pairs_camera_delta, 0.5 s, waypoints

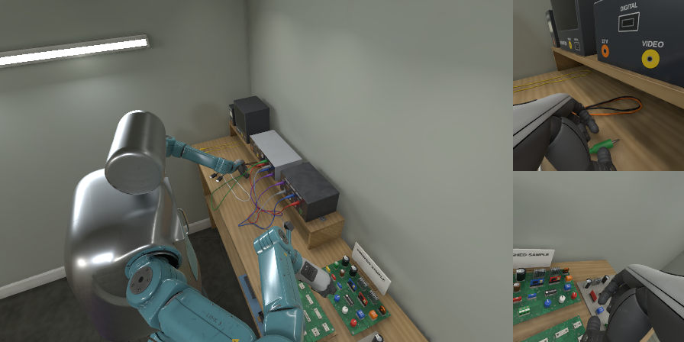R 162 321 743, 15 65 75, 85 30 -43, 11, tips 17 28 106, 18 66 108, 7 43 74. L -45 13 1443, 62 56 55, 14 61 -78, 14, tips 17 -26 107, 18 -66 107, 6 -44 74. Base. Camera 1743, -4 -78 -62

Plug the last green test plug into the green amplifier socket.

R: position x=+0 y=+0 z=+0 grip=+1 thumb thumb_x=-1 thumb_y=+0 thumb_z=-1 index index_x=+0 index_y=+1 index_z=+0 middle middle_x=+0 middle_y=+0 middle_z=+0 | L: position x=+1 y=+15 z=+14 rotation rx=+0.0 ry=-0.4 rz=-0.3 grip=-4 thumb thumb_x=+0 thumb_y=-4 thumb_z=-1 index index_x=+0 index_y=+3 index_z=+1 middle middle_x=+0 middle_y=+0 middle_z=+0 | base forward=+0 left=+0 turn_left=+0.0
